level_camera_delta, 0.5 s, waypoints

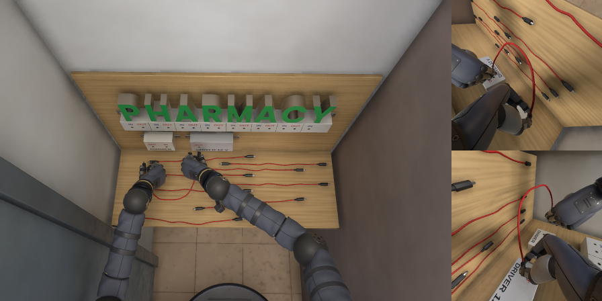R -96 1161 455, 12 56 82, -98 20 0, 1, tips 14 35 125, 16 56 127, 6 45 63, -10 43 56, -22 42 51. L -273 1163 414, -53 53 67, -84 -43 -33, 0, tips 8 -34 124, 17 -54 126, 6 -45 63, -10 -43 56, -22 -42 51. Base. Camera 1287, 0 92 39, 100 0 0

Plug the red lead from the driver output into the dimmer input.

R501499504499496500499t502514495i503486495m500500500r500500500l500500500 L500500500500500500499t504489497i502511496m500500500r500500500l500500500 B500500500
